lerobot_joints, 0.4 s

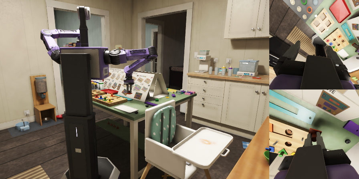R joints 115 70 36 129 -83 -74 79, 366 -285 105, 0 -2 -100, 0 -100 2, 19. L joints 151 45 47 97 -13 -113 74, 475 252 461, 0 0 -100, 0 -100 0, 94. Torso joints 835. Base. Camera -1243 -643 504, 96 18 -22, 19 -98 0
{"right_j1.pos": 115.4, "right_j2.pos": 69.9, "right_j3.pos": 36.3, "right_j4.pos": 128.7, "right_j5.pos": -83.0, "right_j6.pos": -73.7, "right_j7.pos": 79.1, "right_grip.pos": 20, "left_j1.pos": 151.3, "left_j2.pos": 44.7, "left_j3.pos": 47.0, "left_j4.pos": 96.9, "left_j5.pos": -13.5, "left_j6.pos": -113.3, "left_j7.pos": 74.3, "left_grip.pos": 100, "t1.pos": 834.9, "forward.pos": 0.0, "left.pos": 0.0, "turn_left.pos": 0.0}

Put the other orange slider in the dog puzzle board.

{"right_j1.pos": 105.2, "right_j2.pos": 42.9, "right_j3.pos": 44.7, "right_j4.pos": 124.4, "right_j5.pos": -83.6, "right_j6.pos": -64.6, "right_j7.pos": 104.3, "right_grip.pos": 0, "left_j1.pos": 151.4, "left_j2.pos": 44.5, "left_j3.pos": 47.1, "left_j4.pos": 96.8, "left_j5.pos": -13.2, "left_j6.pos": -113.4, "left_j7.pos": 74.4, "left_grip.pos": 100, "t1.pos": 834.1, "forward.pos": 0.1, "left.pos": 0.0, "turn_left.pos": 0.0}
